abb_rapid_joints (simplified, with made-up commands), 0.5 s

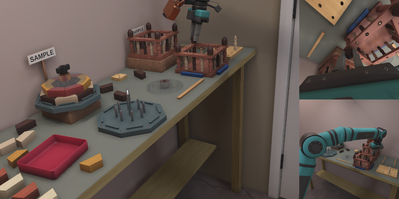R joints 8 20 74 14 84 -82, 864 -62 971, 7 22 -97, -96 29 0, 23. Camera -127 950 1324, 73 -55 -41, -63 -77 -9
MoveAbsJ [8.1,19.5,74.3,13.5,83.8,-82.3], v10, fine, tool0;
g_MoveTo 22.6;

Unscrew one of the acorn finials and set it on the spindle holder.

MoveAbsJ [6.8,25.5,65.3,8.9,100.1,-141.5], v80, fine, tool0;
g_MoveTo 0.0;
